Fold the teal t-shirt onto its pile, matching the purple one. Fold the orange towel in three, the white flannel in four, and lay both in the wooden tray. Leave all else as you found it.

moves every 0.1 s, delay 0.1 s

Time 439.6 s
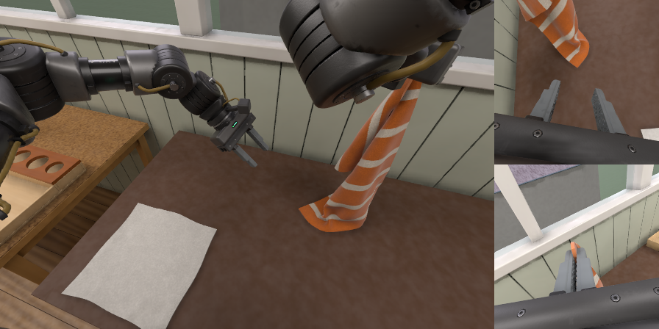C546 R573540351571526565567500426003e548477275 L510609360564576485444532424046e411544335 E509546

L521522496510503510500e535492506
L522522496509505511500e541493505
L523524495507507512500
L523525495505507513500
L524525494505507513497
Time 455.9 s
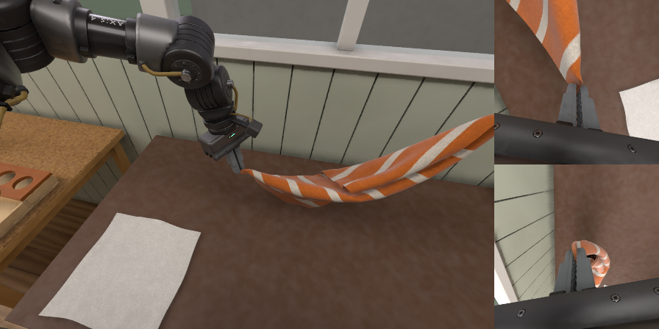C546 R606554328488593535510536407003e640500248 L495608348524597495429514431004e422522332 E509546

R507523483491508510500e513516494 L490468492498497497500
R506525483491508510500e513517493 L491467491498496497500
R504527483491508510500e514520494 L490467490498496497500
R504528483491508510500e514522494 L491466490498497497500
R504526485492508509500 L492468491498497497500
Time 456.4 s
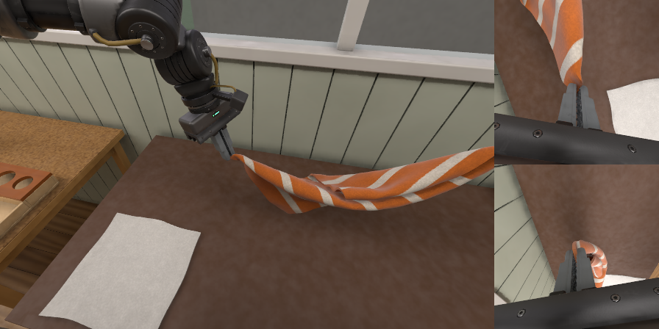C546 R610568319474594521489519402003e648511245 L489590344530595494435516426004e409513324 E509546

R503523486493507508500 L494471492
R501518489494505506500 L495477494499498498500
R501512492496503504500 L496484495
R500505497498502502500 L497492497499499499500
R500502499
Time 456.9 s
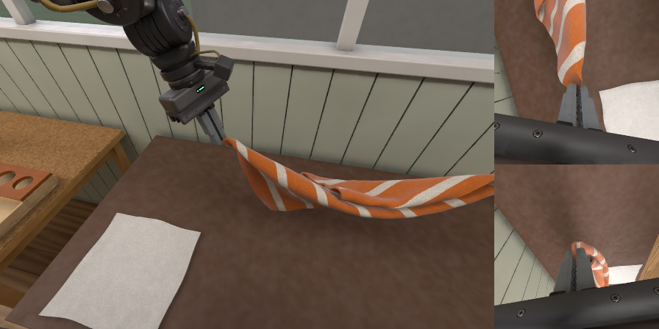C546 R611577313466593514478507403003e652519243 L486578340533594493438516423004e404509320 E509546

hold
hold
hold
hold
hold
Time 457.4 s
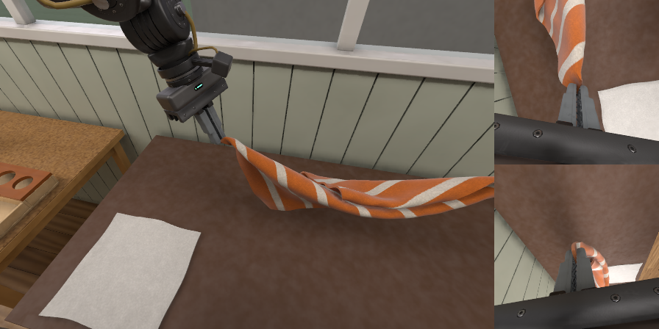C546 R611578313465593514478507403003e652519243 L486578340534594493438516423004e404509320 E509546

hold
hold
hold
hold
hold
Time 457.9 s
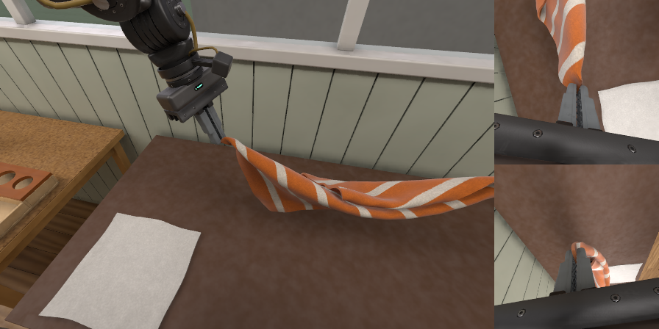C546 R611578313465593514478507403003e652519243 L486578340534594493438516423004e404509320 E509546

hold
hold
hold
hold
R507502506 L506502506
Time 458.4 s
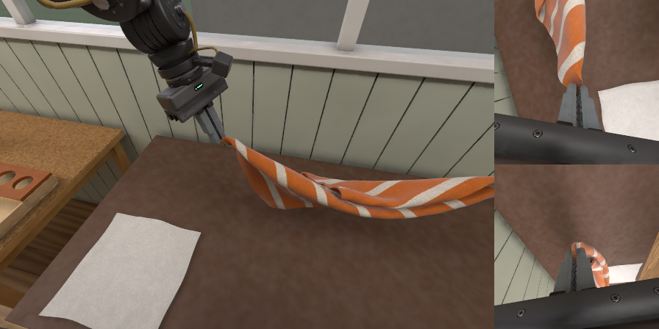C546 R611578313465593514478507403003e652519243 L486578340534594493438516423004e404509320 E509546

R515505512 L513505512
R523510517 L519510518
R527514519 L523514520
R526516515 L522516516
R522518508 L519518509
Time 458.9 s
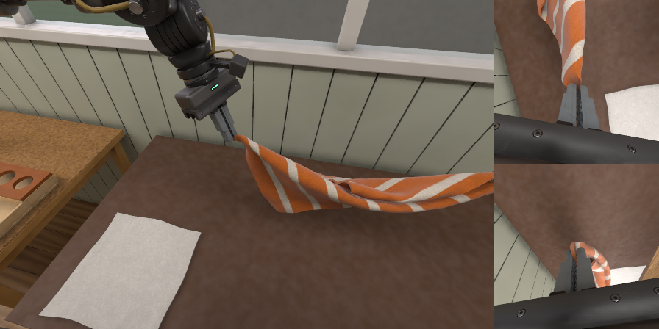C546 R620582320465593514478506403003e651519248 L494582347534594492438516423004e415512325 E509546

R517520500 L515520502
R513524494 L513523496502499500500
R511528490 L512526493
R510531488e511527490 L511528492502499499500
R508531486e511529489 L509529492502500499500e505514507
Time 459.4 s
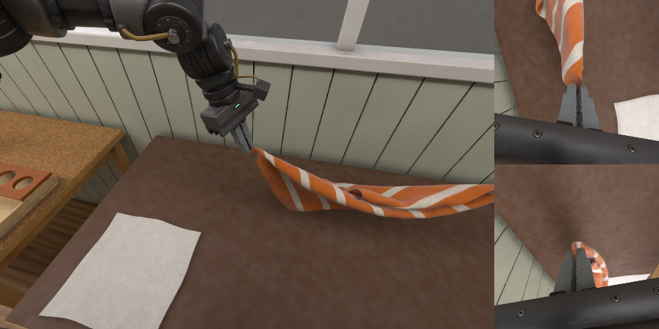C546 R628594319465593514478507403003e655528246 L502594347533594494439517423004e420519330 E509546

R506530486 L507528492502500499500
R503527484 L504526490
R501526483 L502526488501499500500
R499525481e507524483 L500525486501499500500
R498526479 L499524484501500500500
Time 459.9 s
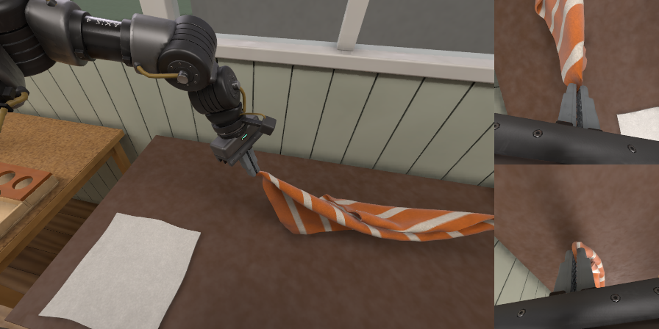C546 R630608312465593514478507403003e658538241 L505607343534594497439519423004e422525333 E509546

R497525476 L498523483501500500500
R496524475 L497523481501500500500
R495523474 L496523480501500499500
R494523474 L495523480501500499500
R495523474 L496522480
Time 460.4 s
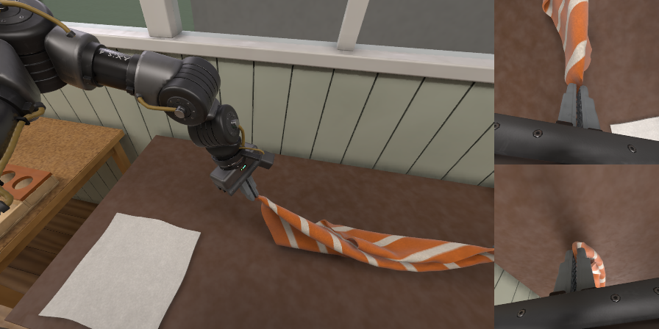C546 R629622299465593514478507403003e661552227 L504620333534594499439521424004e422534336 E509546

R496523475 L497521480501499500500
R496523475 L497521480e507510503
R496522475e498513478 L497521481501500500500e507512502
R496520475 L497520481501500500500
R496521473 L496521480501500500500
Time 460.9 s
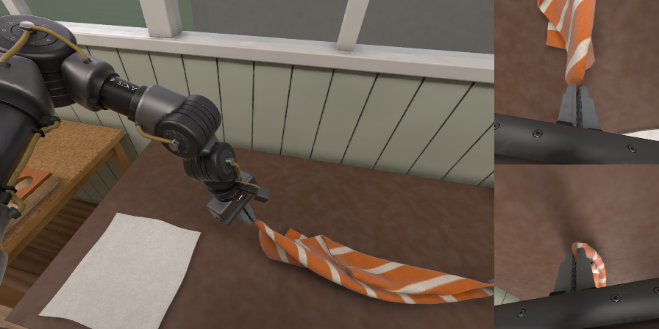C546 R626634286465593514478507403003e660560216 L502631323534594500440522424004e425541338 E509546

R495520474 L496520480502500500500
R495520474 L496519479
R495520473 L496519479
R495519473 L497518480501499500500
R495517475 L497516481
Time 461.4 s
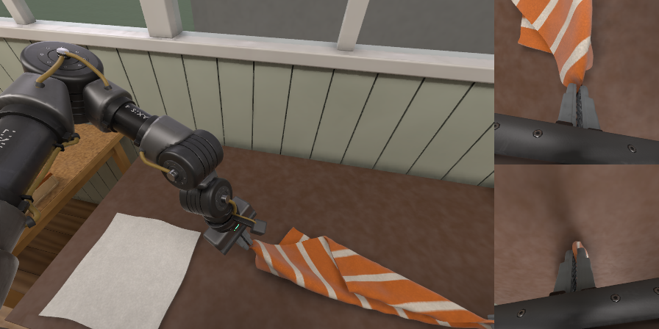C546 R624644273465593514478507403003e658565203 L500642312534594502439523424004e429550339 E509546

R496515479 L496514483
R497511483 L497511487501500500500
R497508488 L498507491
R498504494 L499503495
hold
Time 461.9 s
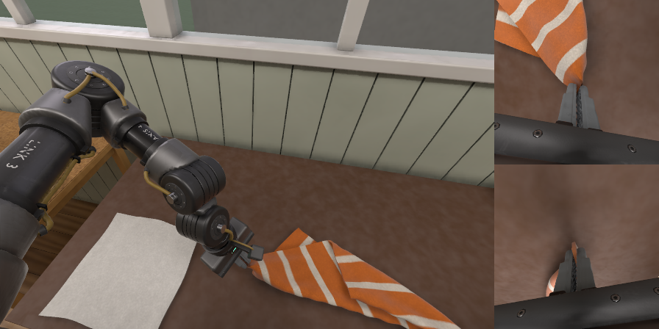C546 R623650264465593514478507403003e656567197 L499647306534594504440525424004e433556340 E509546

hold
hold
R500499500500500500519
hold
R500500500
hold
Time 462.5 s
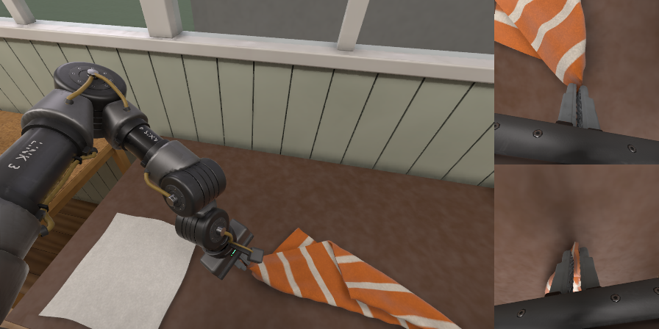C546 R623650263465593514478507403022e656567196 L499647305534594503440524424004e433556340 E509546

R501499500500500500517
R503497499
R505491499
R506481501500499499500
R506474504499497497500e503489505
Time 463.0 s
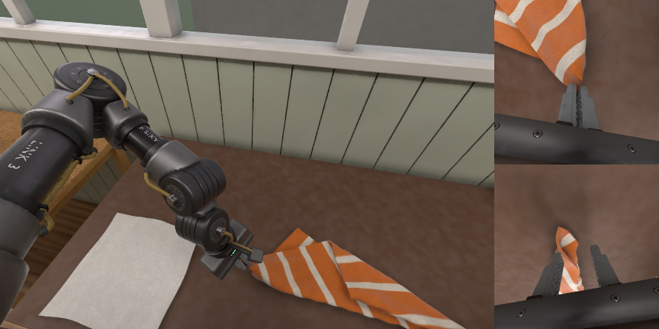C546 R624648263465593514478507403039e655566195 L499647305534594503440524424004e433556340 E509546

R505471508500496496500e505486510
R501473512500493495500e506484515
R494478515500491495500
R484484519500490495500
R475486523501489495500
